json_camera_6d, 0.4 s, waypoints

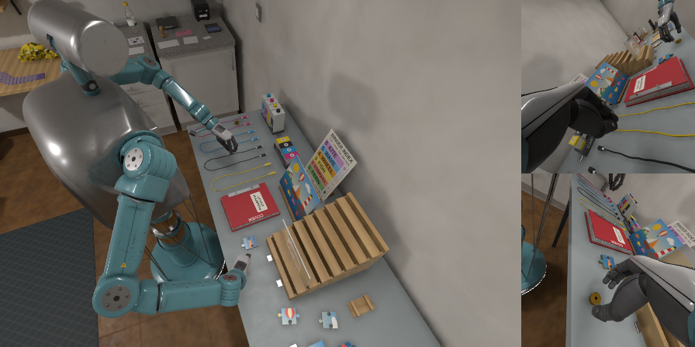R -71 361 944, -1 59 81, 34 -76 56, 46, tips 15 16 125, 24 77 126, 6 77 125. L -134 -103 1191, 31 71 63, -80 -17 58, 0, tips 14 -39 124, 21 -48 125, 4 -49 125. Base. Camera 1020, 1 -59 -80
{"right": {"position": [-0.071, 0.361, 0.944], "rotation": [-0.941, -0.278, 0.194, 0.339, -0.756, 0.560], "gripper": 0.046, "thumb": [0.015, 0.016, 0.125], "index": [0.024, 0.077, 0.126], "middle": [0.006, 0.077, 0.125]}, "left": {"position": [-0.134, -0.103, 1.191], "rotation": [-0.520, 0.683, -0.514, -0.797, -0.170, 0.580], "gripper": 0.000, "thumb": [0.014, -0.039, 0.124], "index": [0.021, -0.048, 0.125], "middle": [0.004, -0.049, 0.125]}, "base": [0.000, 0.000, 0.000]}

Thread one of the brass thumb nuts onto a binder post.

{"right": {"position": [-0.070, 0.371, 0.961], "rotation": [-0.941, -0.279, 0.193, 0.339, -0.756, 0.561], "gripper": 0.019, "thumb": [0.015, 0.030, 0.125], "index": [0.024, 0.062, 0.126], "middle": [0.006, 0.062, 0.125]}, "left": {"position": [-0.134, -0.103, 1.191], "rotation": [-0.520, 0.683, -0.514, -0.797, -0.170, 0.580], "gripper": 0.000, "thumb": [0.014, -0.041, 0.122], "index": [0.022, -0.050, 0.125], "middle": [0.004, -0.049, 0.126]}, "base": [0.000, 0.000, 0.000]}
